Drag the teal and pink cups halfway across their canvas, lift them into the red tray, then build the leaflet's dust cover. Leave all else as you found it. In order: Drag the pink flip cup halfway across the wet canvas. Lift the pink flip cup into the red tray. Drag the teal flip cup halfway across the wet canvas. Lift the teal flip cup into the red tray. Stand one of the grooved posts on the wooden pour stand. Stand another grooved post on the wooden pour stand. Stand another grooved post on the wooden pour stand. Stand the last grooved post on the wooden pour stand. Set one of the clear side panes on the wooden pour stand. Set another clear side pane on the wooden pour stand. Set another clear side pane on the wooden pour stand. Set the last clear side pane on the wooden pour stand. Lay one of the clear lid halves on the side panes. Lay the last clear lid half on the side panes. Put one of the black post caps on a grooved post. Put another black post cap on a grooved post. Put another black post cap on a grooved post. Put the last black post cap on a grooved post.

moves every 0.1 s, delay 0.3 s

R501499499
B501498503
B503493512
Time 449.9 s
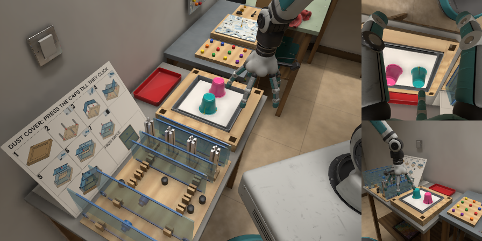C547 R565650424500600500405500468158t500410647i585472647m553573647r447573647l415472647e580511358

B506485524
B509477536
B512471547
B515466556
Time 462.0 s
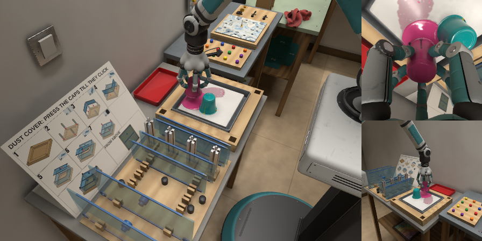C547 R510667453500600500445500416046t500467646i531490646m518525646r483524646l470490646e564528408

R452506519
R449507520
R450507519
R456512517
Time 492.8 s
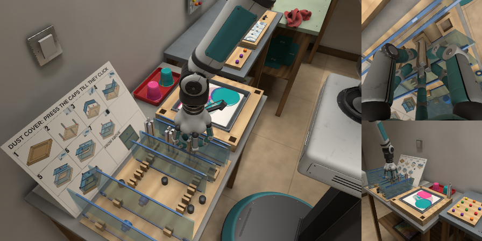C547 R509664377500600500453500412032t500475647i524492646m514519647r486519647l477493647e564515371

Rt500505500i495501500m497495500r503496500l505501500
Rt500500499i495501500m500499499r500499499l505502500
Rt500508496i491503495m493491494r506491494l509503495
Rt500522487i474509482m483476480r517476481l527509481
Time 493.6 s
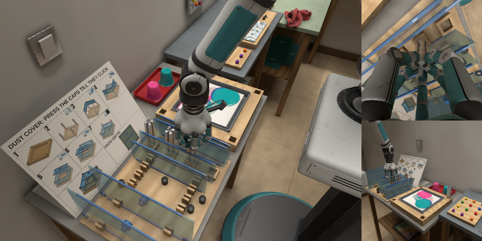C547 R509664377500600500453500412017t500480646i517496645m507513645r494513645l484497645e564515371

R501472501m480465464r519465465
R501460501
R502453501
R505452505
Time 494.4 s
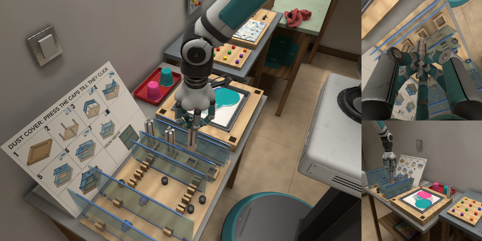C547 R511637379500600500453500412016t500481646i516496645m506513645r494513644l485497645e584504370

R536494541
R538499543
R538502544
R537504544i460510462m483465466r515465467l541508460
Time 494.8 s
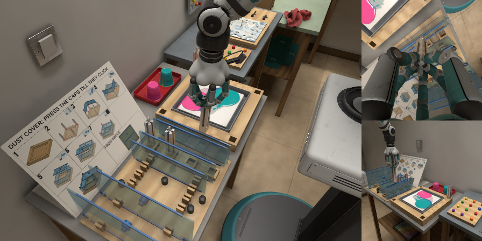C547 R525631396500600500453500412016t500481646i516496645m506513645r494513644l485496645e596500372

R537506544
R538508544
R538508544m484465467r515465468l542508460
R538508544
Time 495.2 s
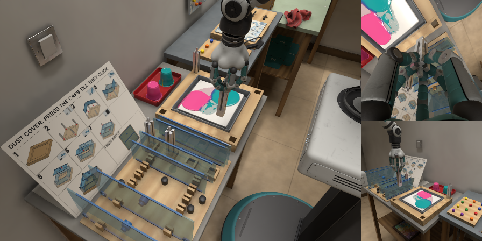C547 R539632412499600500453499412016t500480646i516496645m506513645r494513644l485496645e602499374

R537509544
R537510544t500535473m485465468r514465468
R537511544501499499500
R536513543i460510461r513465469
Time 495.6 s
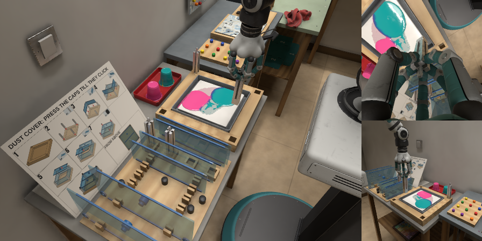C547 R554636431499600499453499412016t500480646i516496645m506513645r494513644l485496645e603500380

R536515542
R535518541m486465469r512465470
R533520539
R527520533
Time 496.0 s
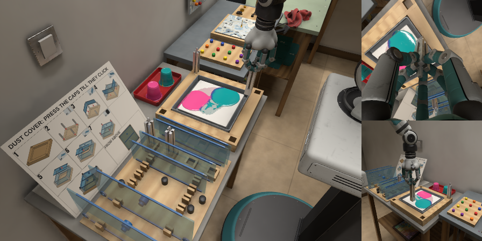C547 R570642449500600500454499411016t500480646i516496645m506513645r494513644l485496645e602502390

R521519525
R513515514m487465470r511465471l542507460
R506510507
hold
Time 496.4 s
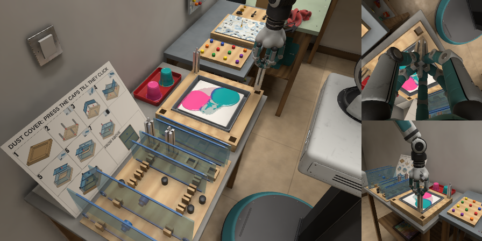C547 R581650463500600499454500411016t500480646i516496645m507512645r494513644l485496645e603507403

hold
Rt500535472i459510460m488465471r510465471l542507459
hold
hold
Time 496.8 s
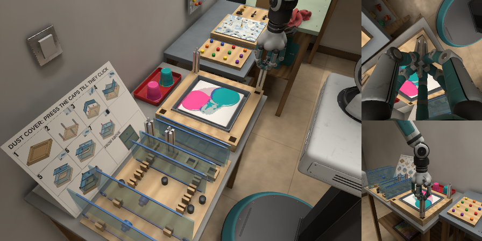C547 R583653465500600500454500411016t500480646i516496645m507512645r494513644l485496645e602509406

hold
R500500499m489465472r509465472
hold
hold
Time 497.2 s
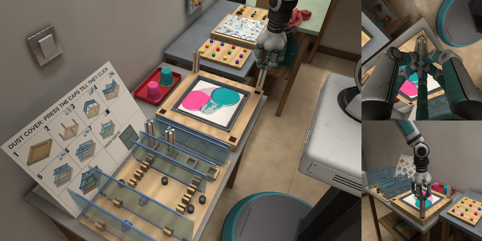C547 R583653465500600500454500411016t500480646i516496645m507512645r494512644l485496645e602509406

R501499499
Rt500536472m490465473r508465473
hold
R500500499
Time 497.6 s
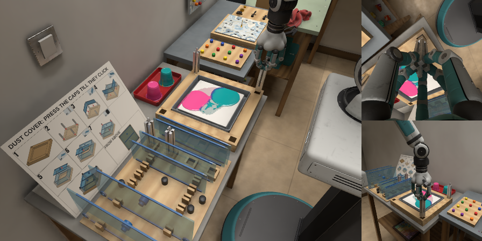C547 R583653464500600500454500411016t500480646i516495645m507512645r493512644l485496645e602509406

R500502498501500500500
R500504498502500500500m491465473r507465474
R500505498
R500505498
